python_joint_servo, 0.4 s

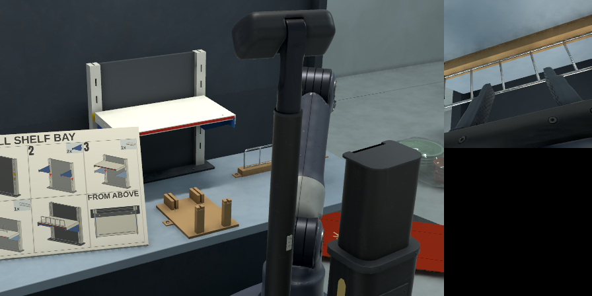R joints 48 43 67 37 45 -63, 563 -408 90, 64 -7 -77, 10 99 0, 72. Torso joints 321. Camera -985 972 923, 75 -54 -38, -58 -81 2
arm.servo_j([0.830, 0.753, 1.162, 0.653, 0.781, -1.092])
arm.gripper.move(0.072)
torso.move(0.321)

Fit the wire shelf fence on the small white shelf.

arm.servo_j([0.794, 0.851, 1.101, 0.657, 0.734, -1.089])
arm.gripper.move(0.067)
